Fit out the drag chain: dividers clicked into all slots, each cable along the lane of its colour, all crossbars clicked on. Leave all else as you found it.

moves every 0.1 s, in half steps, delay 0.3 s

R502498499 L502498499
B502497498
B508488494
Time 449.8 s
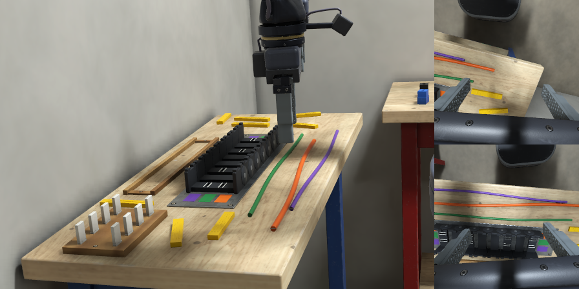C514 R537548580500600500485500401110e611474601 L522560497500600500486500401110e583474457

B516476488
B523465483
B528457478
B532451476
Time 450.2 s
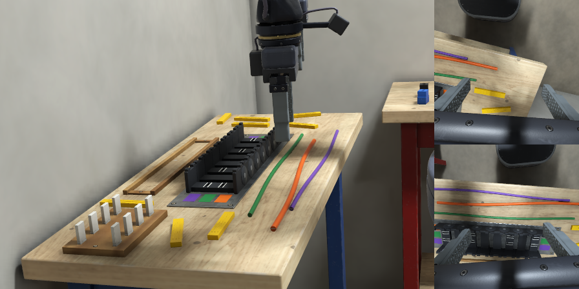C514 R536548584500600500484500401110e610474603 L520560501500600501484501401110e582474459

B532450475
B532451475
B529456477
B525462481
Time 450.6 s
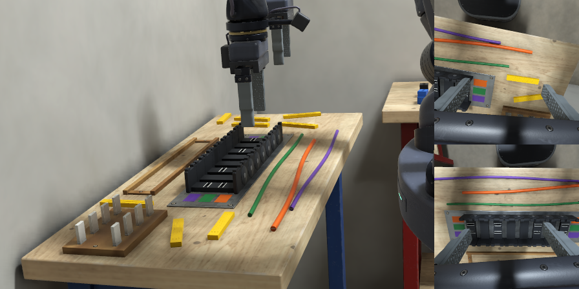C514 R531548613500600500477500403110e607474624 L509560531500600500478500403110e569474482

B519470485
B512482490
hold
hold
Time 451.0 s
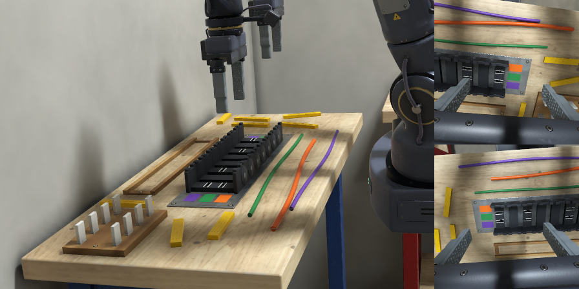C514 R528549640500600500471500404110e605474647 L501560559500600500471500404110e557474508

hold
R501500502 L501500502
hold
hold
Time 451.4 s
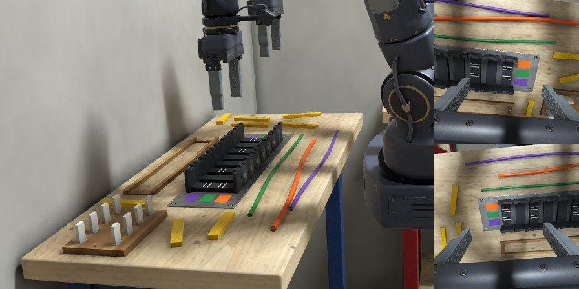C514 R528548643500600500470500405110e605474652 L500560563500600500470500405110e555474514

hold
R506500501500498500460 L499500496500500500460
R521506514500486500460 L481512482500500500460
R537514532500470500460 L460528465500500500460
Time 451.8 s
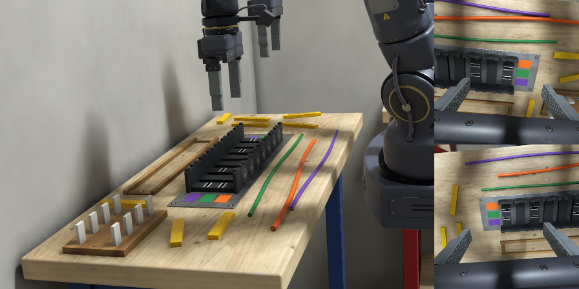C514 R528548644500600500470500405110e604474652 L500560563500600500470500405110e554474514

R551518544500454500500 L436542446
R558520549500440500460 L418552432
R557520547500434500460 L414556425500502500460
R555520546500430500460 L413558423500502503460
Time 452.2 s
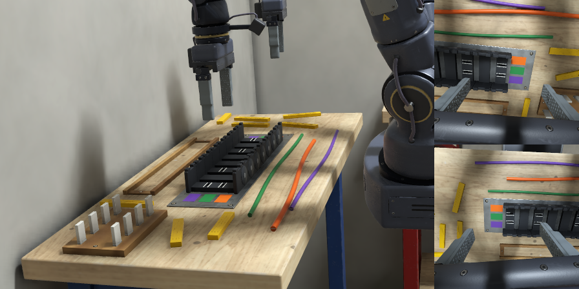C514 R533551649500600500486500401093e608474652 L494565558501600500470500405103e552475515

R553518543501430502463 L411560424500502503467
R552516541503432500500 L418560432
R550518542502430499500 L436558446
R551520544500432500500 L460550465
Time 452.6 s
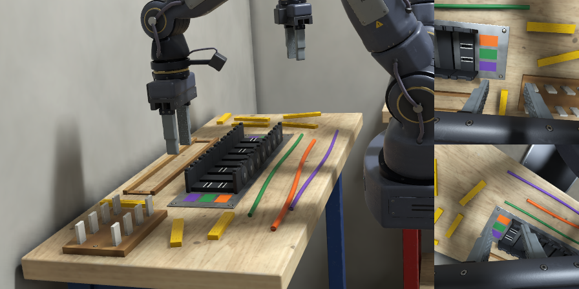C514 R545555659500600499535499406036e619473651 L474577542500600500469500405045e540480516

R557520547500432500500 L482528483
R559520548502434499500
R555520546500446500500
R546516537500462500500
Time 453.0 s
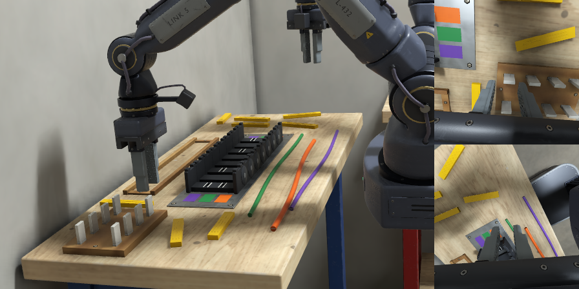C514 R556560669500600500577500436020e626473648 L462590532501600500469500405034e527489516

R527508522502478499500
hold
hold
R502500499
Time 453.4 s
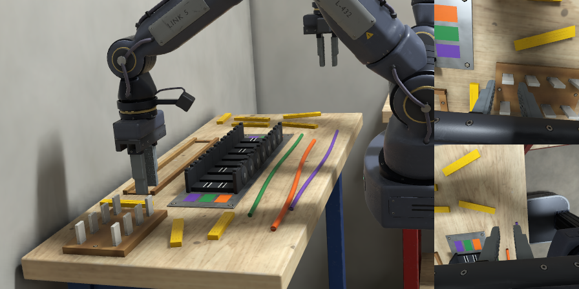C514 R567564678500600500594500467020e631473645 L462590532500600500469500405034e527490516

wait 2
R503498500
hold
L503496500
hold
L502498499
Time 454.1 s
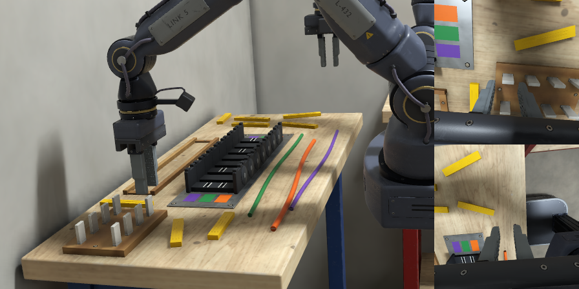C514 R567564678500600500595500469020e631473645 L462590532500600500469500405034e527490516

hold
L502510496
L504530495
L504540495
L502534496
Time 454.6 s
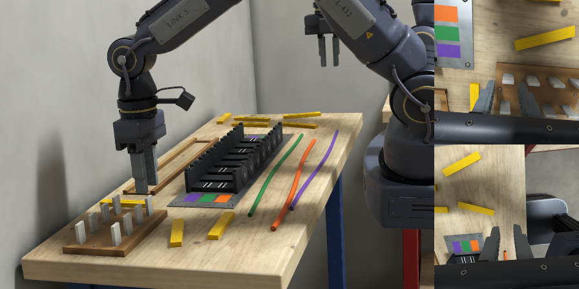C514 R567564678500600500595500469020e631473645 L462589532500600500469500405034e527490516

L502522499500500500466
hold
hold
L502498499
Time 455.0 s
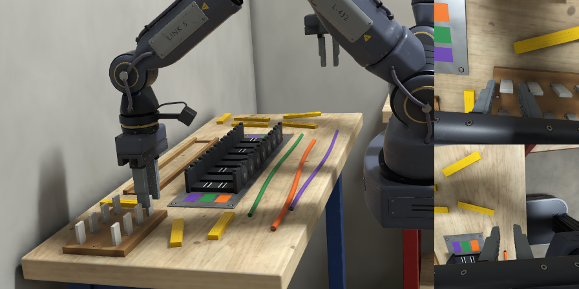C514 R567564678500600500595500469020e631473645 L462597531500600500469500405034e524492516

hold
hold
hold
hold
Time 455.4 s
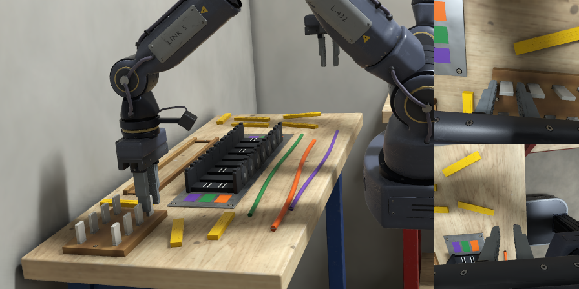C514 R567564678500600500595500469020e631473645 L462598531500600500469500405022e523493516

L502482499
L502456499
L509432511
L523422530500500503500
L540434552499500506500
